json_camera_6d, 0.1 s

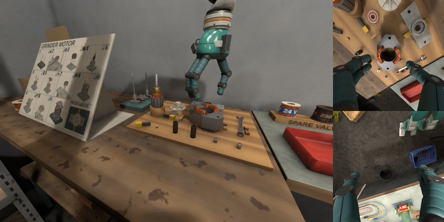R 393 76 -187, 0 92 39, -71 -27 64, 126, tips 0 -75 146, 12 74 147, -12 74 147. L 118 -55 336, 1 92 38, 92 -16 37, 78, tips 0 49 146, 12 -47 147, -12 -46 146. Base. Head 44 23. Camera 193, 0 -92 -38
{"right": {"position": [0.393, 0.076, -0.187], "rotation": [-0.699, 0.278, -0.659, -0.715, -0.270, 0.645], "gripper": 0.126, "thumb": [0.000, -0.075, 0.146], "index": [0.012, 0.074, 0.147], "middle": [-0.012, 0.074, 0.147]}, "left": {"position": [0.118, -0.055, 0.336], "rotation": [-0.403, -0.350, 0.846, 0.915, -0.160, 0.370], "gripper": 0.078, "thumb": [0.000, 0.049, 0.146], "index": [0.012, -0.047, 0.147], "middle": [-0.012, -0.046, 0.146]}, "base": [0.000, 0.000, 0.000], "head": [0.775, 0.395]}

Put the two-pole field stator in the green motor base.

{"right": {"position": [0.393, 0.077, -0.187], "rotation": [-0.699, 0.278, -0.659, -0.715, -0.270, 0.645], "gripper": 0.126, "thumb": [0.000, -0.075, 0.146], "index": [0.012, 0.074, 0.147], "middle": [-0.012, 0.074, 0.147]}, "left": {"position": [0.118, -0.037, 0.343], "rotation": [-0.403, -0.350, 0.846, 0.915, -0.159, 0.370], "gripper": 0.079, "thumb": [0.000, 0.048, 0.146], "index": [0.012, -0.047, 0.147], "middle": [-0.012, -0.047, 0.146]}, "base": [0.000, 0.000, 0.000], "head": [0.775, 0.394]}
